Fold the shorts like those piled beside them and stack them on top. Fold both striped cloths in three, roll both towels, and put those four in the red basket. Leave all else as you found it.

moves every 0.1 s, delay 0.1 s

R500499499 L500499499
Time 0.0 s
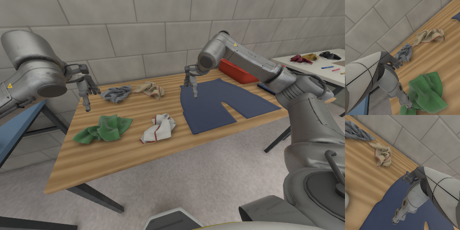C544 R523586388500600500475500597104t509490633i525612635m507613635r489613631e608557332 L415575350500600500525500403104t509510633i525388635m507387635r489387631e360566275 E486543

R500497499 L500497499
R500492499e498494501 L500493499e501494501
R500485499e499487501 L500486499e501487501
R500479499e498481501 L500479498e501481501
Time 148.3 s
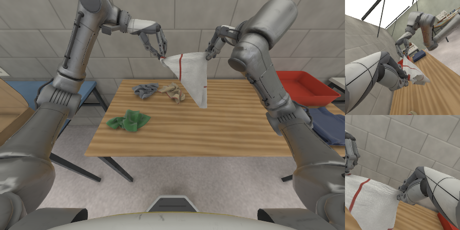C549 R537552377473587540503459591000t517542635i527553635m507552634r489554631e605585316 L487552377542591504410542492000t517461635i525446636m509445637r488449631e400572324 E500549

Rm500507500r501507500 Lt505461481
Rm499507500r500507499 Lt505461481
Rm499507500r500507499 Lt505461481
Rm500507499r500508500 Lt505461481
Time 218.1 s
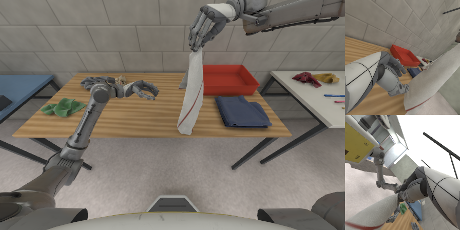C549 R519539361446583488430448452000t518547634i526554636m509554636r489551632e604500308 L476595365590537476474500403033t515474634i525425635m507425635r488424632e392623283 E500549

Rt504535481
Rt504535481
Rt504535481
Rt504535481
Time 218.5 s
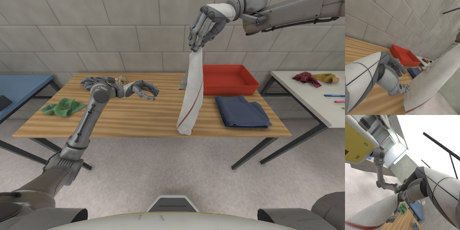C549 R519539361446583488430448452000t518547634i526554636m509554636r489551632e604500308 L476595365590537476474500403033t515474634i525425635m507425635r488424632e392623283 E500549

Rt504535481
Rt504535481
Rt504535481
Rt504535481
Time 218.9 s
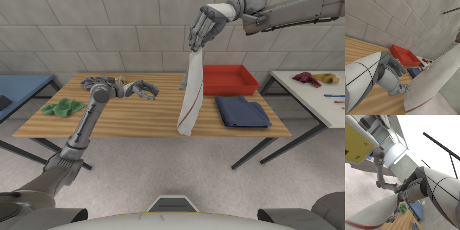C549 R519539361446583488430448452000t518547634i526554636m509554636r489551632e604500308 L476595365590537476474500403033t515474634i525425635m507425635r488424632e392623283 E500549

Rt504535481
Rt504535481
Rt504535481
Rt504535481
Rt504535481 Lt500498500i500501500m500501500r500502500
Rt504535481 L506495498500495500500i499500500m500499500r500503500
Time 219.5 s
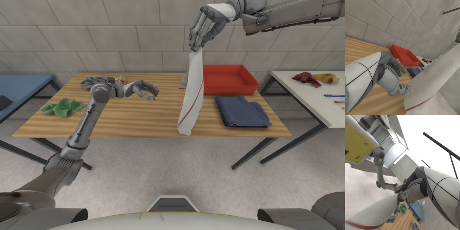C549 R519539361446583488430448452000t518547634i526554636m509554636r489551632e604500308 L476595365590537476474500403033t515474634i525425635m507425635r488424632e392623283 E500549

Rt504535481 L513490496500489500500t501491499i499504500m500501500
Rt504535481 L517487495500485499500t500499500i500502500m500502500
Rt504535481 L518485495501485499500t500496499m500501500
Rt504535481 L518485495501485499500t499503500m500502500
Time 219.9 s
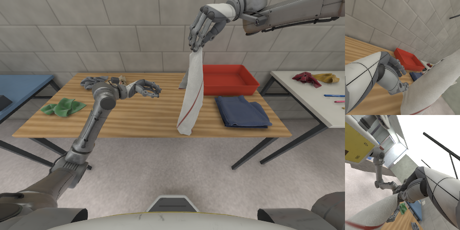C549 R519539361446583488430448452000t518547634i526554636m509554636r489551632e604500308 L481592365592537490490500401026t515469634i525428635m507426635r488427632e396627282 E500549

Rt504535481 L518487495500485499500
Rt504535481 L518487495500485499500
Rt504535481 L518486495500485499500
Rt504535481 L518486495500485499500
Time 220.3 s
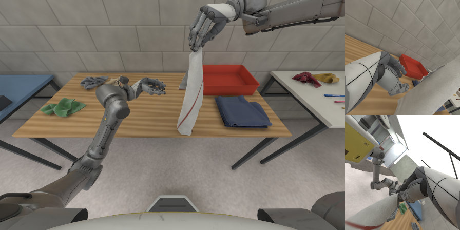C549 R519539361446583488430448452000t518547634i526554636m509554636r489551632e604500308 L488586364593536511511500401027t515471634i525427635m506428635r488427632e408633282 E500549

Rt504535481 L518486496501485499500
Rt504535481 L519486496501485499500e535503508
Rt504535481 L518487496500486500500e524497511
Rt504535481 L516493498500491500500e511495511
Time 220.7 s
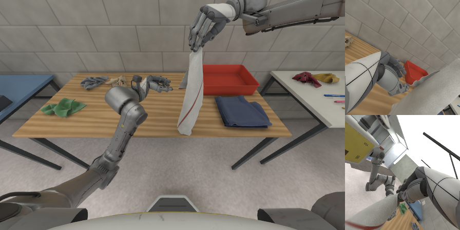C549 R519539361446583488430448452000t518547634i526554636m509554636r489551632e604500308 L495581364589534531533500405027t515471634i525427635m506428635r488427632e424636284 E500549

Rt504535481 L513500501e502496508
Rt504535481 L511504504e497497506
Rt504535481 L510504505e496496505
Rt504535481 L511504504e500497504
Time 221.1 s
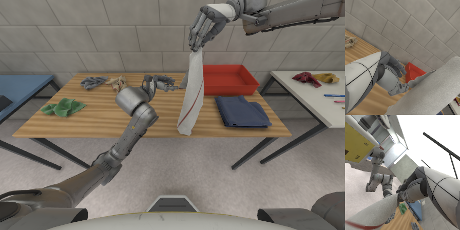C549 R519539361446583488430448452000t518547634i526554636m509554636r489551632e604500308 L501581365587535535538500407027t515471634i525427635m506428635r488427632e427635287 E500549

Rt504535481 L511504503e504499503
Rt504535481 L512503503e504499503
Rt504535481 L511503503e500497505
Rt504535481 L506502502e498497504
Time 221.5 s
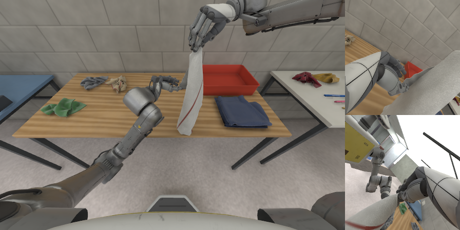C549 R519539361446583488430448452000t518547634i526554636m509554636r489551632e604500308 L506583367587535535537500407027t515471634i525427635m506428635r488427632e428634289 E500549

Rt504535481 Le499499502
Rt504535481 L499499499
Rt504535481
Rt504535481
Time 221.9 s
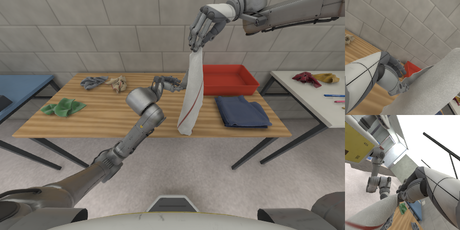C549 R519539361446583488430448452000t518547634i526554636m509554636r489551632e604500308 L507583368587535535537500407027t515471634i525427635m506428635r488427632e427633290 E500549

Rt504535481
Rt504535481
Rt504535481 L498499499
Rt504535481
Rt504535481
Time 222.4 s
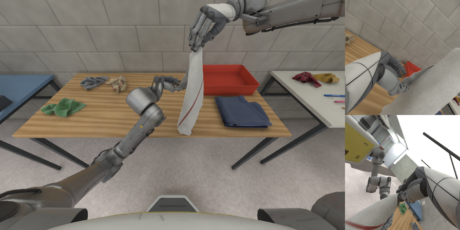C549 R519539361446583488430448452000t518547634i526554636m509554636r489551632e604500308 L507583368587535535537500407027t515471634i525427635m506428635r488427632e427633290 E500549

Rt504535481 L499499499
Rt504535481
Rt504535481 L500499499t500498500i500502500m500502500r500504500
Rt504535481 L502500500t501496500i500504500m500504500r500506500
Rt504535481 Li500504500r500506500
Rt504535481 L501500500t501497500i500504500m500504500r500506500
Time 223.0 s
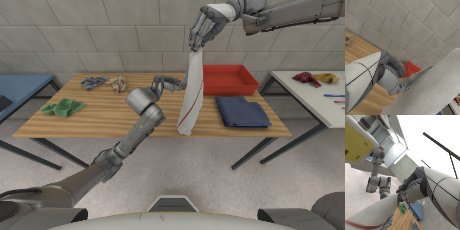C549 R519539361446583488430448452000t518547634i526554636m509554636r489551632e604500308 L507583368587535535537500407024t515469634i525429635m506429635r488430632e428633290 E500549

Rt504535481 Lt500497500i500504500m500504500r500506500
Rt504535481 Li500504500m500504500r500506500
Rt504535481 Lt500497500i500504500m500504500r500506500
Rt504535481 Lt500497500i500505500m500504500r500506500
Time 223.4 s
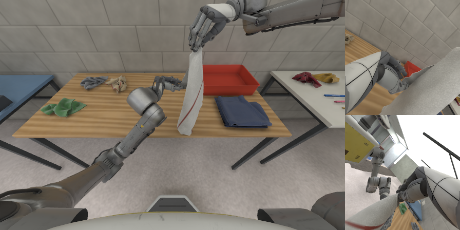C549 R519539361446583488430448452000t518547634i526554636m509554636r489551632e604500308 L507584368587535535537500407015t516465634i525434635m506434635r488438632e428633290 E500549

Rt504535481 Lt500497500i500505500m500504500r500505499
Rt504535481 Lt500497500i500505500m500504500
Rt504535481 Lt501497500i500505500m500504500
Rt504535481 Lt501496500i500505500m500504500
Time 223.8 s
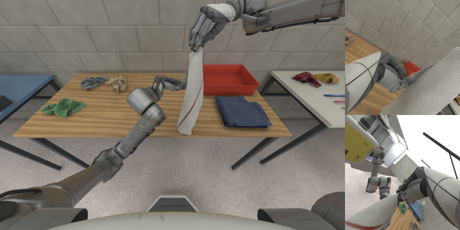C549 R519539361446583488430448452000t518547634i526554636m509554636r489551632e604500308 L507584368587535535537500407006t516462634i525440635m506439635r488444631e428633290 E500549

Rt504535481 Li500505500m500505500r500502500
Rt504535481 Lt501497500i500505499m500505500r500504500
Rt504535481 Lt501496500i500505499m500505500
Rt504535481 Lt501495500m500505500
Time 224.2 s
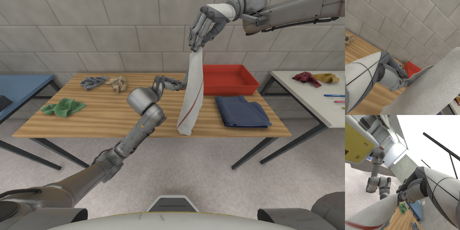C549 R519539361446583488430448452000t518547634i526554636m509554636r489551632e604500308 L507584368587535535537500407000t517460634i525445636m507444635r488446631e428633290 E500549

Rt504535481 Lt501494500
Rt504535481 Lt501490497i498506498m500504498
Rt504535481 Lt503476491i496513495m499509496
Rt504535481 Lt505464483i493520491m499512493
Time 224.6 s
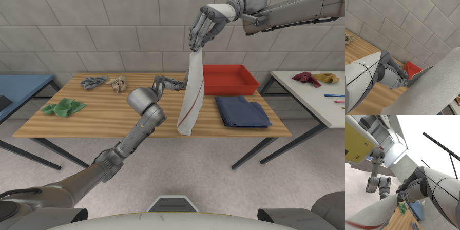C549 R519539361446583488430448452000t518547634i526554636m509554636r489551632e604500308 L507584368587535535537500407000t517460636i526446636m507446637r488448631e428633290 E500549

Rt504535481 Lt505461481i493521490m498513493
Rt504535481 Lt505461481
Rt504535481 Lt505461481
Rt504535481 Lt505462481
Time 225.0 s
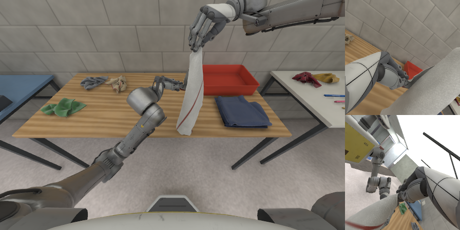C549 R519539361446583488430448452000t518547634i526554636m509554636r489551632e604500308 L507584368587535535537500407000t517458635i526447635m509448636r488448631e428633290 E500549

Rt504535481 Lt505462481
Rt504535481 Lt505462481
Rt504535481 Lt505462481
Rt504535481 Lt505462481
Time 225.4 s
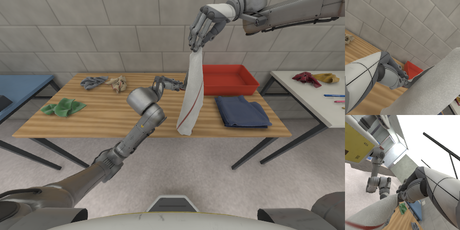C549 R519539361446583488430448452000t518547634i526554636m509554636r489551632e604500308 L507584368587535535537500407000t517458635i525447635m509448636r488448631e428633290 E500549

Rt504535481 Lt505462481
Rt504535481 Lt505462481
Rt504535481 Lt505462481
Rt504535481 Lt505462481
Rt504535481 Lt505462481
R499499499499502500500t504535481 L498498498500500501500t505462481
R500500499498506500500t504535481 L495497499501500503500t505462481
R502500499498510500500t504535481 L492496499501500505500t505462481
R503500498498511500500t504535481 L491495499501501506500t505462481
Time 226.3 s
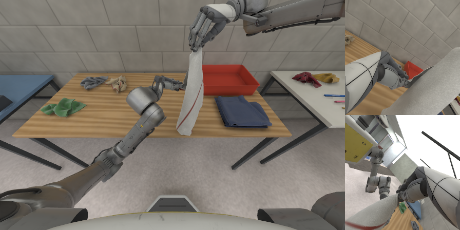C549 R519539361446583489428447455000t518547634i526554636m509554636r489551632e605500307 L507583368586536535537501407000t517458635i525447635m509448636r488448631e427633290 E500549

R503500498498511501500t504535481 L490495499501501506500t505462481
R502500499497511501500t504535481 L490495499501501506500t505462481
R502501499497511501500t504535481 L491496499502501506500t505462481
R502500499498512500500t504535481 L491496499501501506500t505462481e486490508
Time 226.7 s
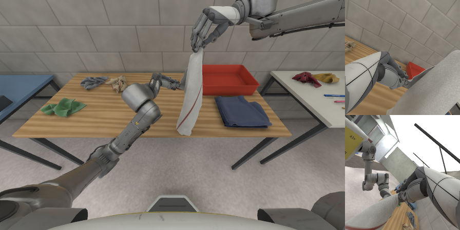C549 R521540361444582494423445469000t518547634i526555636m509553636r489551632e611500302 L503582368583543535536505407000t517458635i525447635m509448636r488448631e423630294 E500549

R503500499498512500500t504535481 L491496499501500506500t505462481e487490508
R502501499497511500500t504535481 L491494499501500506500t505462481
R502502499497511501500t504535481 L492494499501501506500t505462481
R502502499498512501500t504535481 L491494500501501506500t505462481
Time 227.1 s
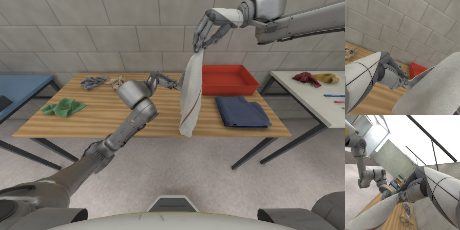C549 R522541362443582500419444484000t518547634i526555636m509553636r489551632e616499297 L499581369580549535535510407000t517458635i525447635m509448636r488448631e418626297 E500549

R502501499498512501500t504535482e508499490 L491495499502501506500t505462481
R501501499497511500500t504535482 L492494498502501506500t505462481
R500501499497511500500t504535482 L492494499501501506500t505462481
R501502499498511500500t504535482 L491495499501501506500t505462481
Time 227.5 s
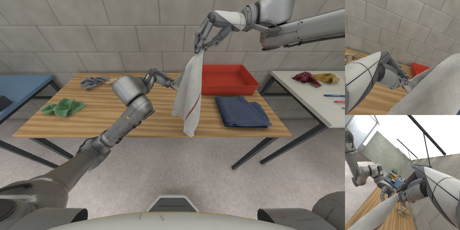C549 R523542362443582506418443500000t518547634i526555636m509553636r489551632e620499292 L496579369576555535532515407000t517458635i525447635m509448636r488448631e414622300 E500549

R502502499498512501500t504535482 L491495499501501506500t505462481
R502502499498512501500t504535482 L492494499501500506500t505462481
R501502499497511500500t504535482 L493493499501500506500t505462481
R501502499497511500500t504535482 L493493499501501506500t505462481
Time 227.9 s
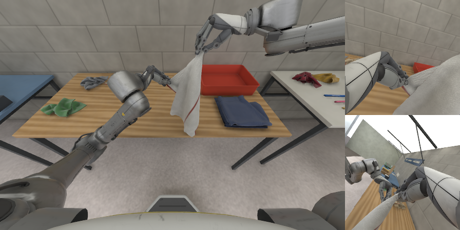C549 R524543363444582513420442515000t518547634i526555636m509553636r489551632e624500288 L493578369571561535530519406000t517458635i525447635m509448636r488448631e410618302 E500549

R500502499498511500500t504535482 L492493499501501506500t505462481
R500502499498512500500t504535482 L491494499501501506500t505462481
R501502499498512500500t504535482 L492494498502501506500t505462481
R501502499497511501500t504535482 L493494498502501506500t505462481
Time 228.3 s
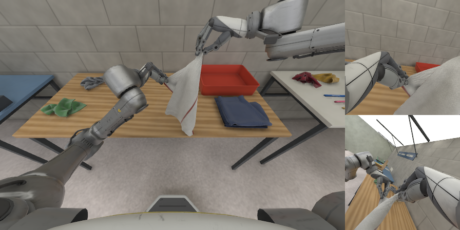C549 R524544363446582518423443530000t518547634i526555636m509553636r489551632e628501284 L489575369566567535527522406000t517458635i525447635m509448636r488448631e407613305 E500549

R500503500497511501500t504535482 L493493499501500506500t505462481
R499503500498511501500t504535482 L493493499501500506500t505462481
R500503500498512500500t504535482 L493493499501501506500t505462481
R500503499497512500500t504535482 L493493498501501506500t505462481
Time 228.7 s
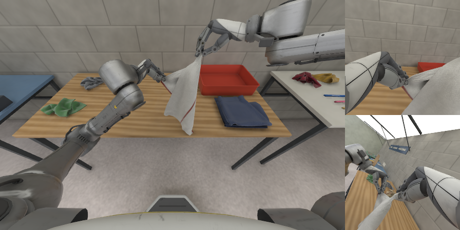C549 R525546364448582523430444544000t518547634i526555636m508553636r489551632e631506283 L487573369560571536524527407000t517458635i525447635m509448636r488448631e404609308 E500549

R499503499497511500500t504535482 L493492498501501506500t505462481
R500503500498511500500t504535482 L493493498501501506500t505462481e491487505
R500503500498512501500t504535482 L493494499501501506500t505462481e491487505
R500503500498512501500t504535482 L493493499501501506500t505462481e493488505
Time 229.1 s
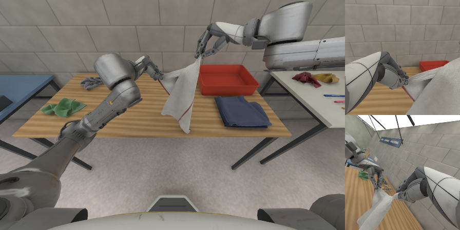C549 R525548365452583528438446557000t518547634i526555636m508553636r489551632e634512283 L484571368554576536520530407000t517458635i525447635m509448636r488448631e401604310 E500549

R499503499498511501500t504535482 L494492499501501506500t505462481e494488505
R499503500498511500500t504535482 L494492498502500506500t505462481
R498504500497512500500t504535482 L494492498502500506500t505462481
R498504500497512500500t504535482 L494493498501501506500t505462481
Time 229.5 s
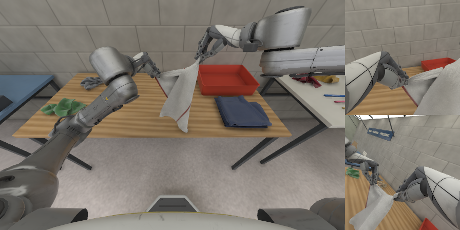C549 R525550365456584533449447568000t518547634i526555636m508553636r489551632e635517285 L481568368548580537517533407000t517458635i525447635m509448636r488448631e399599312 E500549

R498504499498511501500t504535482 L494492499501501505500t505462481
R499504500498511501500t504535482 L494492498501501505500t505462481
R499504500497511500500t504535482 L494492498501501506500t505462481
R498504500497512500500t504535482 L494492498501501506500t505462481
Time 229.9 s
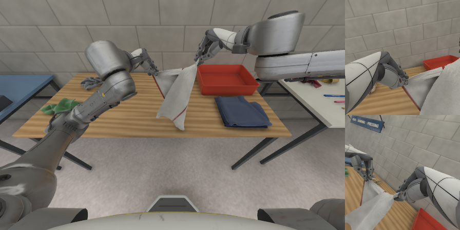C549 R525552366461585536462449577000t518547634i526555636m508553636r489551632e634518288 L479566368542583538513536407000t517458635i525447635m509448636r488448631e397594314 E500549

R498504500497512500500t504535482 L495492498501500506500t505462481
R498504500498511500500t504535482 L495492498501500506500t505462481
R497505500498511500500t504535482 L496492498501501506500t505462481
R497505500497512500500t504535482 L496491498502501506500t505462481
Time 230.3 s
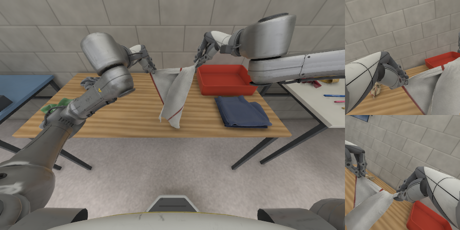C549 R525554367467586539475453584000t518547634i526555636m508553636r489551632e631518292 L477563368535585538509538408000t517458635i525447635m509448636r488448631e396589316 E500549

R497504500497512500500t504535482 L495492499502501506500t505462481
R497504500497511500500t504535482 L495492498501501506500t505462481
R497505500497511500500t504535482 L496492498501501506500t505462481
R498505501498512500500t504535482 L496491498501501506500t505462481
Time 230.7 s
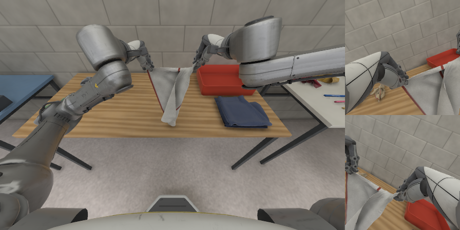C549 R524556367473587540489456589000t518547634i526555636m508553636r489551632e626517298 L475560368528587540504540408000t517458635i525447635m509448636r488448631e395584317 E500549

R498504501498510500500t504535482 L497493498501500505500t505463481
Rt504535482 L498496498t505463481
Rt504535482 Lt505462481
Rt504535482 Lt505463481
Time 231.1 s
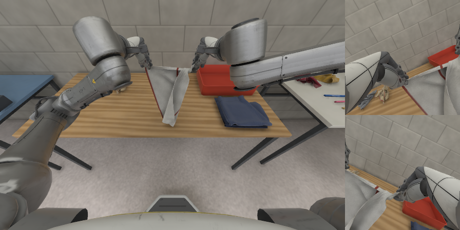C549 R524558368477589540501459591000t518547634i526555636m508553636r489551632e622516302 L473558368522589541502541409000t517458635i525447635m509448636r488448631e395580318 E500549

Rt504535482 Lt505463481
Rt504535482 Lt505463481
Rt504535482 Lt505463481
Rt504535482 Lt505463481
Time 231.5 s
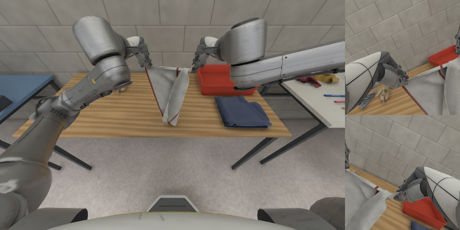C549 R524558368477589540501459591000t518547634i526555636m508553636r489551632e622516302 L473558368522589541502541409000t517458635i525447635m509448636r488448631e394580318 E500549

R500499498t504535482 Lt505463481
Rt504535482 Lt505463481
Rt504535482 Lt505463481
Rt504535482 Lt505463481
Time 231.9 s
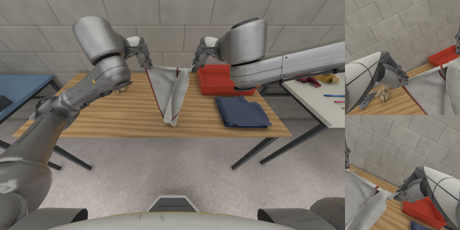C549 R524558368477589540500459591000t518547634i526555636m508553636r489551632e622516302 L473558368522589541502541409000t517457635i525447635m509448636r488448631e394580318 E500549

Rt504535482 Lt505463481
Rt504535482 Lt505463481
Rt504535482 Lt505463481
Rt504535482 Lt505463481
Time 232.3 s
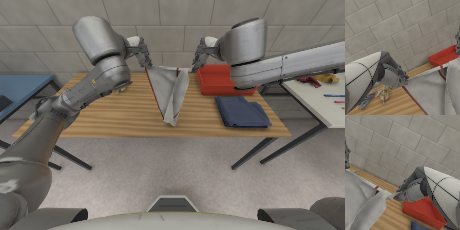C549 R524558368477589540500459591000t518547634i526555636m508553636r489551632e622516302 L473558368522589541502541409000t517458635i525447635m509448636r488448631e394580318 E500549

Rt504535482 Lt505463481
Rt504535482 Lt505463481
Rt504535482 Lt505463481
Rt504535482 Lt505463481
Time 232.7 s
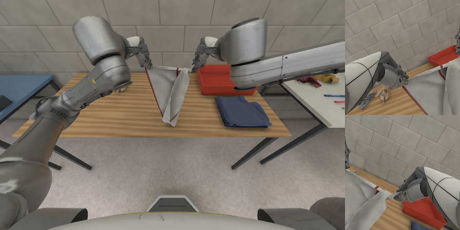C549 R524558368477589540500459591000t518547634i526555636m508553636r489551632e622516302 L473558368522589541502541409000t517457635i525447635m509448636r488448631e394580318 E500549

Rt504535482 Lt505463481
Rt504535482 Lt505463481
Rt504535482 Lt505463481
Rt504535482 Lt505463481
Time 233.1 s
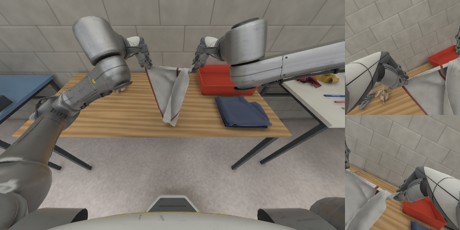C549 R524558368477589540500459591000t518547634i526555636m508553636r489551632e622516302 L473558368522589541502541409000t517457635i525447635m509448636r488448631e394580318 E500549

Rt504535482 Lt505463481
Rt504535482 Lt505463481
Rt504535482 Lt505463481
Rt504535482 Lt505463481
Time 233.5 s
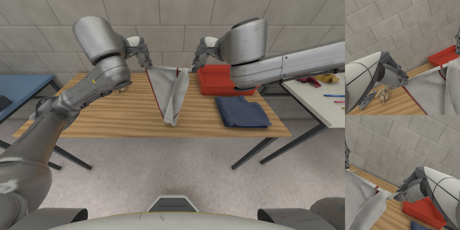C549 R524558368477589540500459591000t518547634i526555636m508553636r489551632e622516302 L473558368522589541502541409000t517457635i525447635m509448636r488448631e394580318 E500549

Rt504535482 Lt505463481
Rt504535482 Lt505463481
Rt504535482 Lt505463481
Rt504535482 Lt505463481
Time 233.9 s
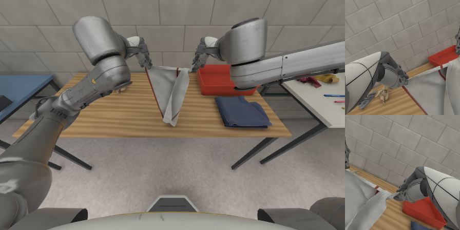C549 R524558368477589540500459591000t518547634i526555636m508553636r489551632e622516302 L473558368522589541502541409000t517457635i525447635m509448636r488448631e394580318 E500549

Rt504535482 Lt505463481
Rt504535482 Lt505463481
Rt504535482 Lt505463481
Rt504535482 Lt505463481
R500501500499500501500t504535482 L500497499t505463481
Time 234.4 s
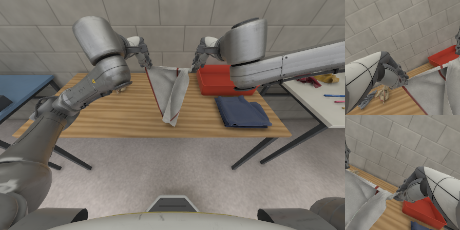C549 R524558368477589540500459591000t518547634i526555636m508553636r489551632e622516302 L473558368522589541502541409000t517457635i525447635m509448636r488448631e394580318 E500549

R500506501497499506500t504535482 L501493501501500502500t505463481
R500512503495497511500t504535482 L502489502501500503500t505463481
R501515503495496513500t504535482e513517494 L503487502501500503500t505463481
R500515503494496513500t504535482 L503486502501500503500t505463481
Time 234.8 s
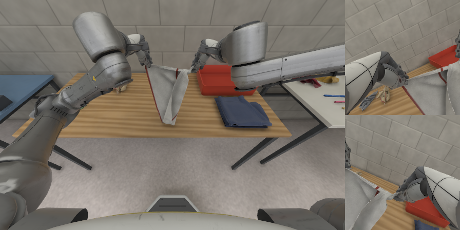C549 R523561369470588536502462593000t518547634i526555636m508553636r489551632e624519302 L474556368521589541501542409000t517457635i525447635m509448636r488448631e396578320 E500549

R498514503494496513500t504535482 L504486502501500503500t505463481
R497514504494496513500t504535482 L504487502501500503500t505463481
R496514504494496513500t504535482 L504488502501500503500t505463481
R496515504494496514500t504535482 L505487502501500503500t505463481
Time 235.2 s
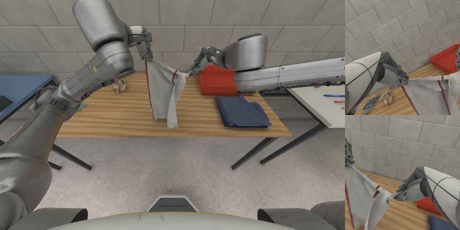C549 R522567370452584527502471596000t518547634i526555636m508553636r489551632e628526300 L475551370517589542499543410000t517457635i525447635m509448636r488448631e398573323 E500549

R495514503495496514500t504535482 L506488502502500502500t505463481
R494513503495496513500t504535482 L507488502502500502500t505463481e505486505
R493513503494496513500t504535482 L508489502501500503500t505463481e504483505
R493513503494496513500t504535482 L507489502501500503500t505463481e502480504
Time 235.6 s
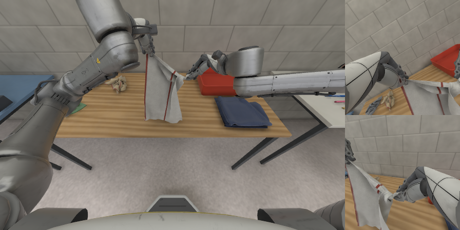C549 R519573372436575517501479598000t518547634i526555636m508553636r489551632e631535299 L478546371513589544497544410000t517457635i525447635m509448636r488448631e400567325 E500549

R492513504494496513500t504535482 L508490502501500503500t505463481e503481504
R491512504494496514500t504535481 L509491502501500503500t505463481e501481503
R490512504494496514500t504535481 L510491502501501502500t505463481e503481503
R491512504494496513500t504535482 L510490502501500502500t505463481e504481503
